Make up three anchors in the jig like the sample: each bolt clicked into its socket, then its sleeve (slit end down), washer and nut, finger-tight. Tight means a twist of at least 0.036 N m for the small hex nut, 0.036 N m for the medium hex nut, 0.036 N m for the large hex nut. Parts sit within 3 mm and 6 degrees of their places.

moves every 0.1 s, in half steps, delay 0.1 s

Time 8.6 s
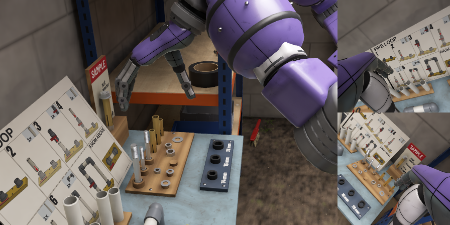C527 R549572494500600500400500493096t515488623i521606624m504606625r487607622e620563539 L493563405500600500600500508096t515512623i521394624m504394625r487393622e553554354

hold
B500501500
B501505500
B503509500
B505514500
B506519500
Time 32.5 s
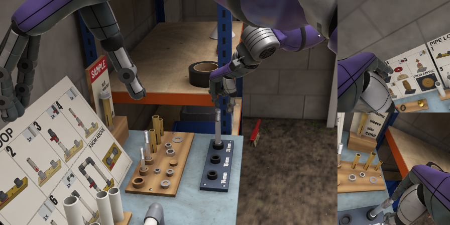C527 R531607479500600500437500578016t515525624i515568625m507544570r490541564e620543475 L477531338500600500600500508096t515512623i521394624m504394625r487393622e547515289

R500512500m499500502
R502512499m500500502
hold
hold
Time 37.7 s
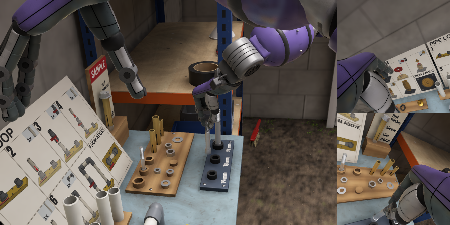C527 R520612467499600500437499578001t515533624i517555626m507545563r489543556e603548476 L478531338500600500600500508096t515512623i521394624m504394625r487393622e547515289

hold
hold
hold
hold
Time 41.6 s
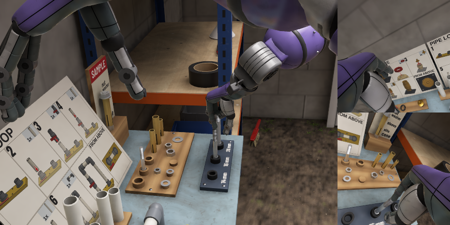C527 R527613462500600500437500578013t515527624i515567626m507543574r490540566e608547476 L478531338500600500600500508096t515512623i521394624m504394625r487393622e547516289

R424484494
R399496491
R389506488i500499500
R387512489
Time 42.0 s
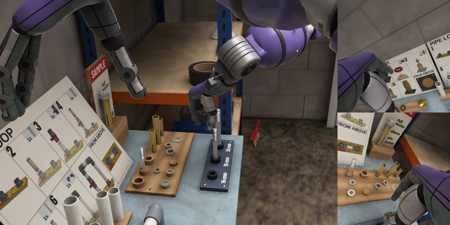C527 R513610461500600500437500578014t515526624i515568626m507543574r490540566e596551475 L478531338500600500600500508096t515512623i521394624m504394625r487393622e547515289

R387514489e399530466
R385516490e403524460
R392516491
R411516492
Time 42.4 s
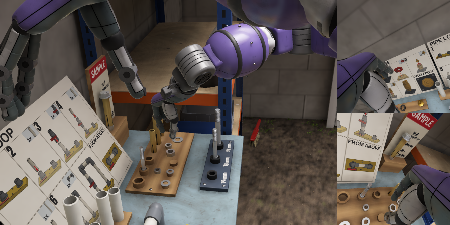C527 R490612459501600499438501578014t515526624i515567626m507543574r490540566e575558469 L478531338500600500600500508096t515512623i521394624m504394625r487393622e547515289

R433512494
R465506499
R487502501
hold
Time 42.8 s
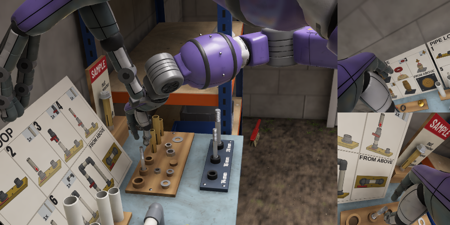C527 R476615457501600500437501578014t515526624i515567626m507543574r490540566e563561461 L477531338500600500600500508096t515512623i521394624m504394625r487393622e547515289

hold
hold
hold
R501500502
hold
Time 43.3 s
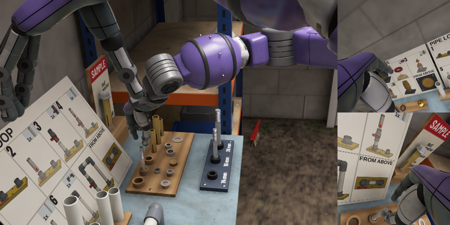C527 R475615457500600500437500578014t515526624i515567626m507543574r490540566e563561461 L477531338500600500600500508096t515512623i521394624m504394625r487393622e547515289

hold
hold
R500518500
R500536500t500503500i500496500
R500544500t500505500i500493500
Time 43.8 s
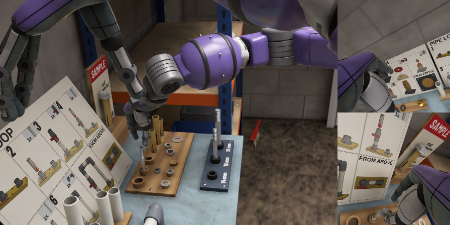C527 R476616457500600500437500578014t515526624i515567626m507543574r490540566e563561461 L478531338500600500600500508096t515512623i521394624m504394625r487393622e547515289

R500538500
R500524500t500504500i501493500
Rt500504500i501493500
Rt500504500i501493500
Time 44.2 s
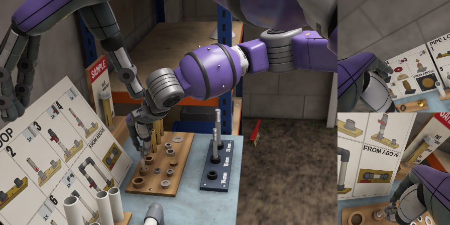C527 R476624457500600500437500578005t515531624i515560626m507543574r490540566e563564461 L477531338500600500600500508096t515512623i521394624m504394625r487393622e547515289

Rt500504500i501493499
Rt500501500i500496499
Rt501505498i501493497m500500499r500500499
Rt501510496i502490496m500500497r500500497
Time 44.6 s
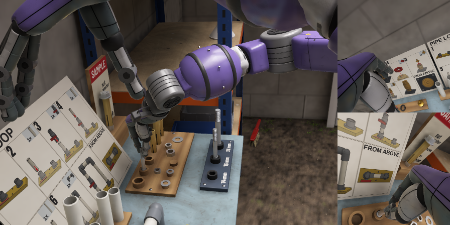C527 R476624457500600500437500578001t515533625i516555626m507543574r490540566e563564461 L477531338500600500600500508096t515512623i521394624m504394625r487393622e547515289

Rt501513496i502488496
Rm500500497r500500497
Rm500500497r500500497
R500496500t501509497i502490496m500500497
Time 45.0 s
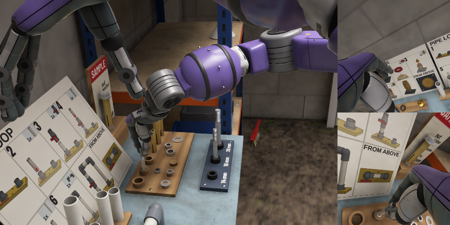C527 R476624457500600500437500578000t515534624i516554626m507543571r490540563e563564461 L477531338500600500600500508096t515512623i521394624m504394625r487393622e547515289

R500480500t501506498i501494497m500500497r500500497
R504462498t501505499i501495498m500500497
R520458496r500501498
R544464492
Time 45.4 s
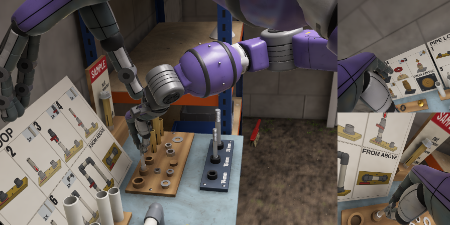C527 R476620457500600500438500578000t515534624i516554626m507544567r490540559e563563461 L477531338500600500600500508096t515512623i521394624m504394625r487393622e547515289

R573476487r500501500
R596486484t501507498i501493498
R607496483t501508498i501492498m500501499r500501500
R609502482t501509497i501491497m500501498r500501498
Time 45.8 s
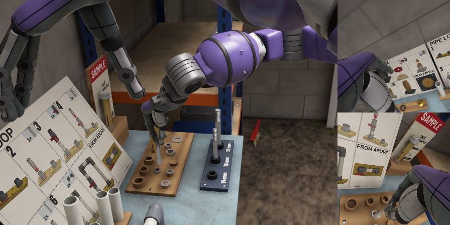C527 R489615455500600500437499578000t515534624i516554626m507544566r490542559e574559468 L477531338500600500600500508096t515512623i521394624m504394625r487393622e547515289

R609510479499502498500t502510497i502490496
R603514480t502511497i502489496m500501498r500501498
R585518485i502488496
R560520490
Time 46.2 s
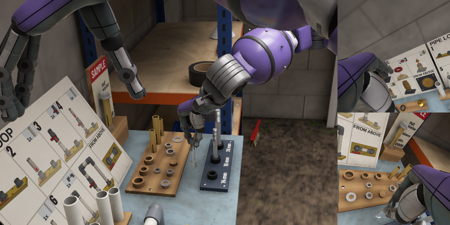C527 R511616451499600500438499578000t515535624i517554626m507545564r490543557e589555473 L477531338500600500600500508096t515512623i521394624m504394625r487393622e547515289

R531516494t501509497i501490496m500500499r500500499
Rt501506498i501494498
R500500500t501505498i501495498m500499501r500499501
Rm500499503r500499502
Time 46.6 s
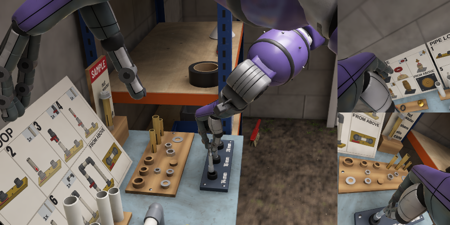C527 R519619449500600500438500579000t515534624i516554626m507545563r490543556e594553475 L477531338500600500600500508096t515512623i521394624m504394625r487393622e547515289

Rr500499503
R503502501
R504506503
R504510503
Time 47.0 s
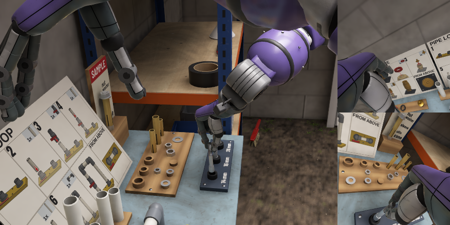C527 R519619449500600500438500579000t515534624i516554626m507544566r490542559e594553475 L477531338500600500600500508096t515512623i521394624m504394625r487393622e547515289

R501510502
R500510500
R500512500
R502512499
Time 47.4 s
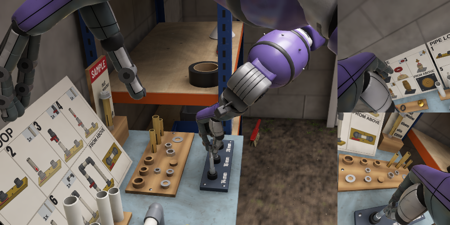C527 R520621450500600500438500579000t515534624i516554626m507544566r490542559e594553475 L477531338500600500600500508096t515512623i521394624m504394625r487393622e547515289

R502512499
hold
hold
hold
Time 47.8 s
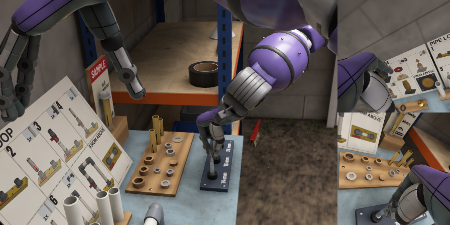C527 R520623450500600500438500579000t515534624i516554626m507544566r490542559e593554475 L477531338500600500600500508096t515512623i521394624m504394625r487393622e547515289

hold
R500502500t501504499i501496499m500500501
Rt500501500i500499500
R500500500t500499500i500501500m500500499
R500496500t500499500m500500499
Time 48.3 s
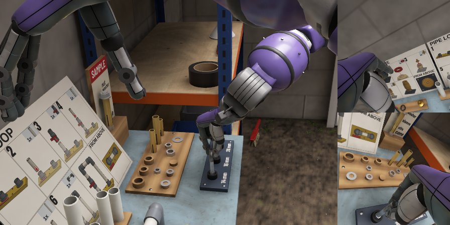C527 R520623450500600500438500579001t515533624i516555626m507544567r490542559e593554475 L477531338500600500600500508096t515512623i521394624m504394625r487393622e547515289

R500486500t500498500i500502500
R502476499t500498500i499503500
R504470495t500494500i499507500m500500502r500500501
R508470489i499509499r500499504
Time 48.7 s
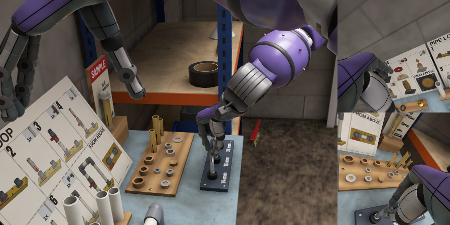C527 R520620449500600500438500579005t515531624i516557626m507544566r490542559e594553475 L477531338500600500600500508096t515512623i521394624m504394625r487393622e547515289

R514482479t500498500m500500502r500499505
R520496473m500500502r500499505
R514506479m500500502
R506512490m500500502
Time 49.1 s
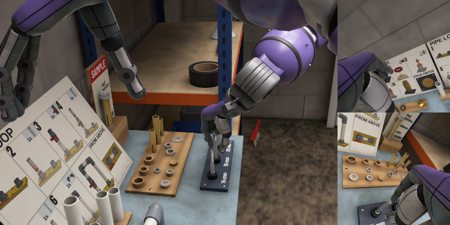C527 R523617445500600500438500579012t515528624i515565625m507544568r490541564e594553475 L477531338500600500600500508096t515512623i521394624m504394625r487393622e547515289

R501514497m500500502r500500501
R500514500m500500502
Rm499500502
Ri500500501m499500502
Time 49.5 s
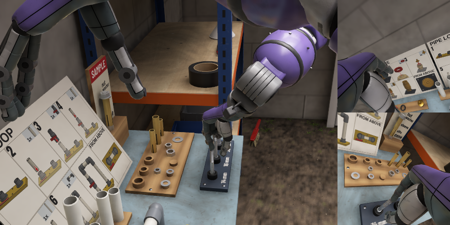C527 R523618445499600501438499579011t515528624i515565625m507544571r490541566e594553475 L478531338500600500600500508096t515512623i521394624m504394625r487393622e547515289

Rm500500502
Rm500500502
R502508499t500496500i499505501m500500502
R499494503t500494500i499509501
R491480512i499510501
R471472539i500506500
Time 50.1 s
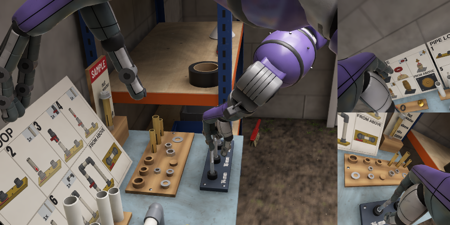C527 R523618444500600500438500578016t515525624i515568626m506544574r490541566e594553475 L478531338500600500600500508096t515512623i521394624m504394625r487393622e547516289

R451474561i500500499
R439484577
R431490586i500498500
R429494591
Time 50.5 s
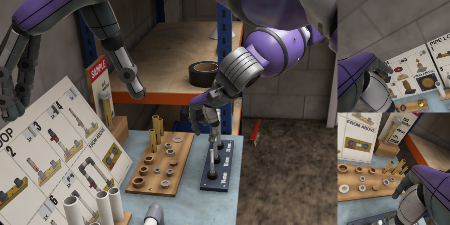C527 R515613455500600500438500579021t515522624i515572625m506544574r490541566e594552475 L478531338500600500600500508096t515512623i521394624m504394625r487393622e547515289

R429496591
R430500589
R428500590e455508488
R428502590e447510483
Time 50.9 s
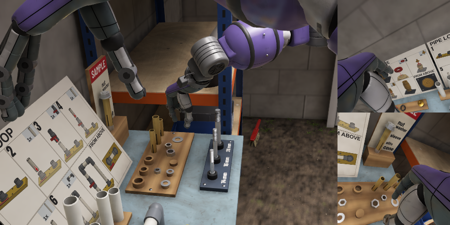C527 R500612474501600499438501579021t515522624i515572626m506544574r490541566e588555473 L478531338500600500600500508096t515512623i521394624m504394625r487393622e547515289

R430500589
R445506571
R461504549
R479502525
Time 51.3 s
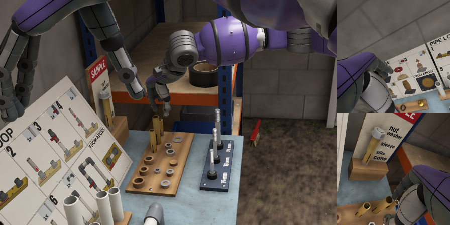C527 R486613491501600499438501578021t515522624i515572626m506544574r490541566e577557469 L477531338500600500600500508096t515512623i521394624m504394625r487393622e547515289

R491500509
hold
hold
hold
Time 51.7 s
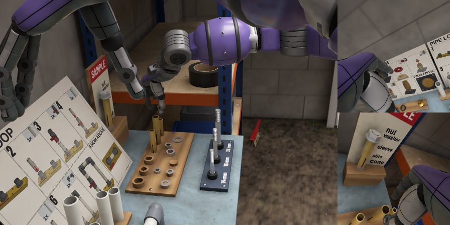C527 R484613495500600500438500579021t515522624i515572626m506544574r490541566e574558468 L478531338500600500600500508096t515512623i521394624m504394625r487393622e547515289

hold
R500518500
R500536500t500502500i500496500
R500544500500498500500t500504500i500494500
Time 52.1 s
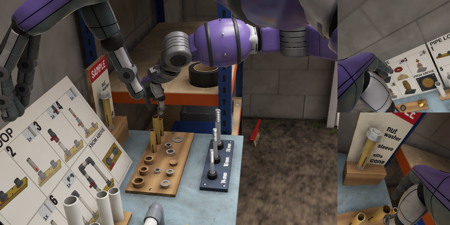C527 R484615495500600500438500579021t515522624i515572626m506544574r490541566e574558468 L478531338500600500600500508096t515512623i521394624m504394625r487393622e547515289

R501538502t500504500i500494500
R501522502t500504500i500494499
R502510499t500504500i500494499
Ri500494500
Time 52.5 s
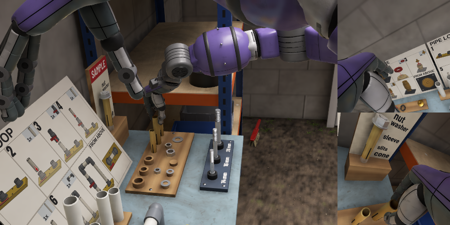C527 R484621495500600500437500578012t515527624i515564625m506544574r490541566e574561467 L477531338500600500600500508096t515512623i521394624m504394625r487393622e547515289

R500500500t500504500
Rt500504500i500498500
Rt500502500i500497499
Rt500506498i501492497m500500498r500500499
